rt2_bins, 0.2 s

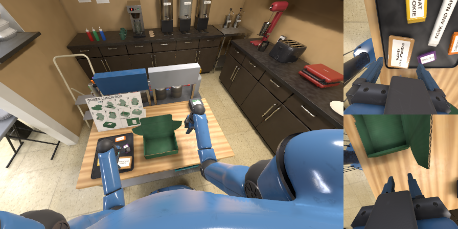R 498 -207 162, 2 18 -98, 100 -7 1, 38. L 399 286 96, 1 1 -100, 98 -18 1, 94. Base. Camera 103 -14 896, 60 -12 -79, -19 -98 0

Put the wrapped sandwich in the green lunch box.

0 129 126 130 126 129 136 152 126 131 128 126 128 135 1 128 128 128
